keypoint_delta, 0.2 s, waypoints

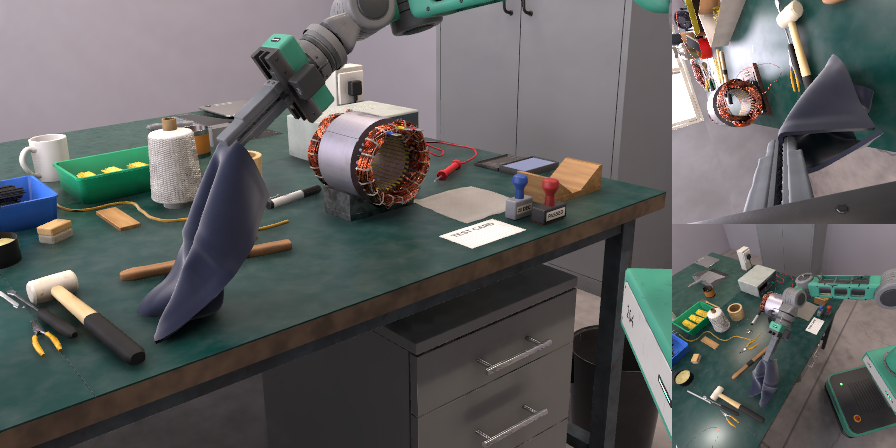R -143 207 930, -68 56 -48, 46 83 32, 3. Camera 1194, -1 33 94, 100 5 0

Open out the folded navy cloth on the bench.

R520514516504508502500500499
